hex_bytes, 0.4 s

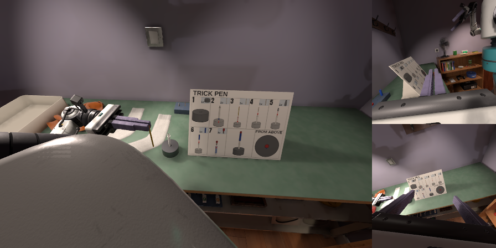R 310 52 21, 3 58 81, 90 34 -27, 128. L -131 314 327, 99 1 -17, -17 0 -99, 5. Head 46 43. Camera 556, 0 68 73, 100 0 0

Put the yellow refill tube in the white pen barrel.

80080080080080080000081468289384F815807F3A800800
